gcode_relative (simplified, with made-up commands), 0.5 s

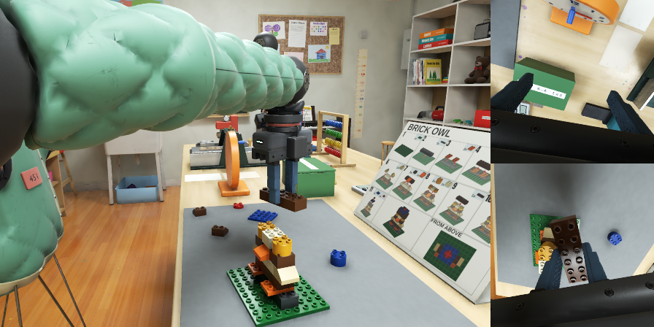R 666 -332 163, 0 0 -100, 92 40 1, 30. L 823 251 295, 0 0 -100, 0 100 0, 110. Camera 445 -894 358, 25 94 -22, 97 -26 -1

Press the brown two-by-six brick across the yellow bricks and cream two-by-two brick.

T1 G91 G1 X-33.7 Y-57.0 Z-8.3 A-0.1 B-0.3 C-16.3 S0.0
T2 G91 G1 X0.2 Y-0.7 Z0.0
